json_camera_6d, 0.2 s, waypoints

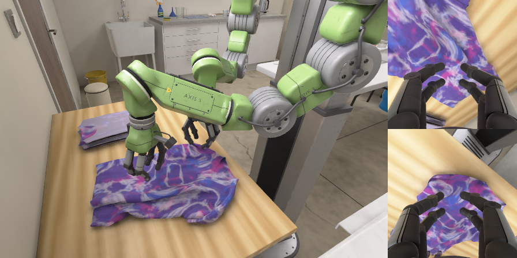R 21 39 714, -6 83 55, 88 31 -37, 30, tips 19 -23 147, 18 23 147, -18 23 146, -18 -23 146. L -129 111 589, -5 83 55, -48 47 -74, 29, tips 18 23 146, 18 -22 146, -18 -22 147, -18 22 146. Base. Camera 518, 1 -82 -57
{"right": {"position": [0.021, 0.039, 0.714], "rotation": [0.480, -0.460, 0.747, 0.875, 0.307, -0.374], "gripper": 0.030, "thumb": [0.019, -0.023, 0.147], "index": [0.018, 0.023, 0.147], "middle": [-0.018, 0.023, 0.146], "ring": [-0.018, -0.023, 0.146]}, "left": {"position": [-0.129, 0.111, 0.589], "rotation": [0.876, 0.302, -0.376, -0.479, 0.466, -0.744], "gripper": 0.029, "thumb": [0.018, 0.023, 0.146], "index": [0.018, -0.022, 0.146], "middle": [-0.018, -0.022, 0.147], "ring": [-0.018, 0.022, 0.146]}, "base": [0.000, 0.000, 0.000]}

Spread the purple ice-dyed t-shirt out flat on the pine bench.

{"right": {"position": [0.024, 0.043, 0.718], "rotation": [0.588, -0.419, 0.692, 0.807, 0.357, -0.470], "gripper": 0.030, "thumb": [0.019, -0.023, 0.147], "index": [0.018, 0.023, 0.147], "middle": [-0.018, 0.023, 0.146], "ring": [-0.018, -0.023, 0.146]}, "left": {"position": [-0.155, 0.112, 0.597], "rotation": [0.925, 0.246, -0.291, -0.378, 0.502, -0.778], "gripper": 0.030, "thumb": [0.018, 0.023, 0.146], "index": [0.018, -0.022, 0.147], "middle": [-0.018, -0.022, 0.147], "ring": [-0.018, 0.022, 0.147]}, "base": [0.000, 0.000, 0.000]}
